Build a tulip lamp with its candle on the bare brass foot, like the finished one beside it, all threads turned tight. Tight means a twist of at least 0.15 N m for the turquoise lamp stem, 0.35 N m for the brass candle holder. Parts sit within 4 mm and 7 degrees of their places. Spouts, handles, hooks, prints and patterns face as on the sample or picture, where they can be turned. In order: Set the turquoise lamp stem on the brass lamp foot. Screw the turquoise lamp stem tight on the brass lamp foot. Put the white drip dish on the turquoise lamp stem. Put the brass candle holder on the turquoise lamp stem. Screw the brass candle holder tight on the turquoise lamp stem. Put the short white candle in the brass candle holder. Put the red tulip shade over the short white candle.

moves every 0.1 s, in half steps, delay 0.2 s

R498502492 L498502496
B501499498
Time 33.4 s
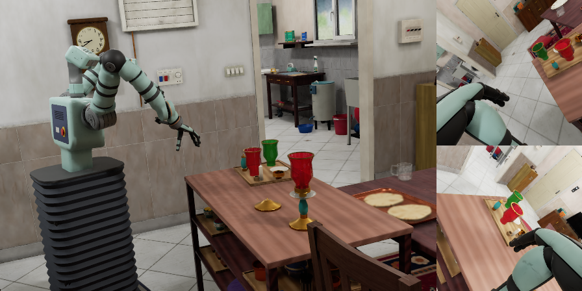C514 R458613730498600501581501559080t513490603i518589604m503590605e397516686 L415569814500600500419500441081t513510603i518411604m503410605e350516853

B504495491
B507490482
B511484473
B514479465
B517475457
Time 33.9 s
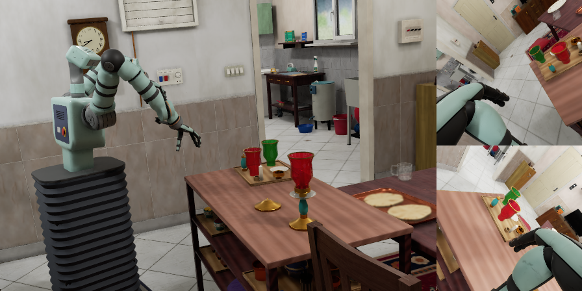C514 R459613724498600501583501556080t513490603i518589604m503590605e398516683 L420569810500600500417500444081t513510603i518411604m503410605e355516851

B520471449
B523466443
B525463437
B526457429
B527455426
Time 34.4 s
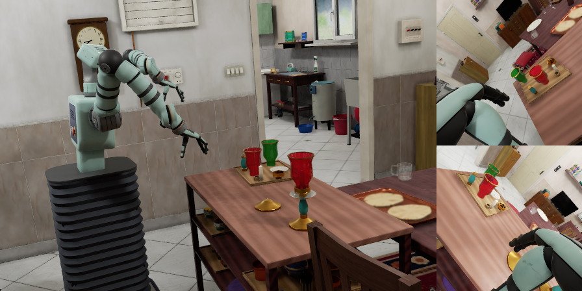C514 R466613696498600502591501542080t513490603i518589604m503590605e399516666 L441569787500600501409500458081t513510603i518411604m503410605e385516839

R511504517 B529454424
R508502514 B531455423
R499500507 B531454421
R493500500501500497500 B530453420
B530453420
